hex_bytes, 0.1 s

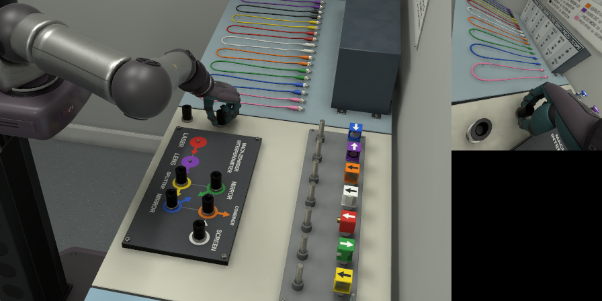R -8 894 1204, 3 100 2, 84 -4 54, 21, tips 15 28 125, 24 64 126, 6 63 126, -10 40 66, -22 39 59. Base. Camera 915, 0 64 77, 100 0 0

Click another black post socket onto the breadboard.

800800800800800800F308078057EF8008008008008067F1800800800800800800800800800
